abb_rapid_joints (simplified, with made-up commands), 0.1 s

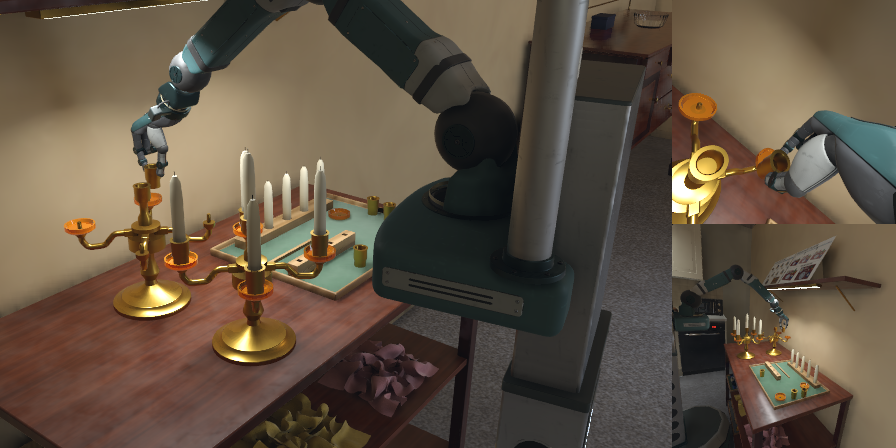R joints 11 47 81 14 0, 740 -116 1020, 0 0 -100, 98 -19 0, 15, tips 15 24 124, 15 66 125, 7 44 63. Torso joints 735. Base. Camera -178 981 1503, 38 -83 -40, -90 -43 2
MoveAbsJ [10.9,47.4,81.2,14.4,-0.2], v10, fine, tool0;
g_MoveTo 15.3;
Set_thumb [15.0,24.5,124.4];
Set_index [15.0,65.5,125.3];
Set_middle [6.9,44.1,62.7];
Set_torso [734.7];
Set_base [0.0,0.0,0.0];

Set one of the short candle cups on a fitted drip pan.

MoveAbsJ [5.5,49.3,75.4,18.3,-0.3], v400, fine, tool0;
g_MoveTo 0.3;
Set_thumb [15.9,39.2,120.6];
Set_index [17.1,51.8,121.4];
Set_middle [6.9,44.1,62.6];
